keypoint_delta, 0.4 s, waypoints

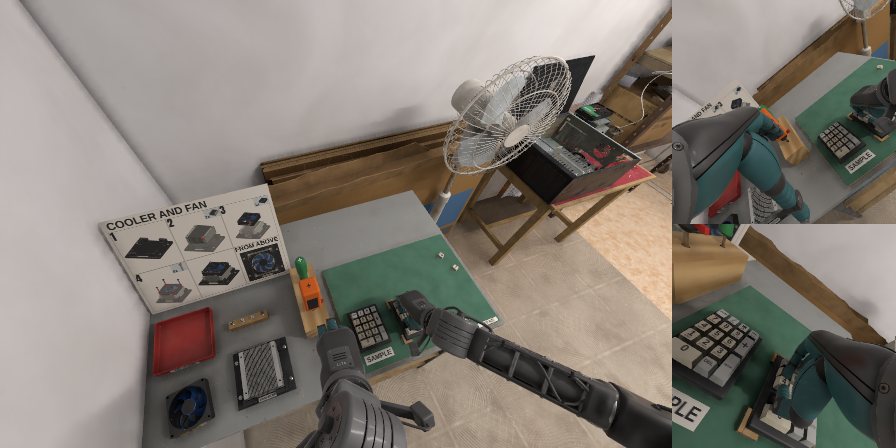R 194 765 237, 1 100 0, -32 0 95, 4, tips 18 33 106, 18 59 108, 6 45 63, -10 43 56. L 16 551 88, 0 100 0, 23 0 -97, 96, tips 15 12 123, 21 -106 124, 4 -106 125, -13 -107 122. Base. Camera 799, 0 81 59, 100 0 0

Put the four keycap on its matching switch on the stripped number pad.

R500500500501500496499500504t500498500i500502500m500499501r500499501
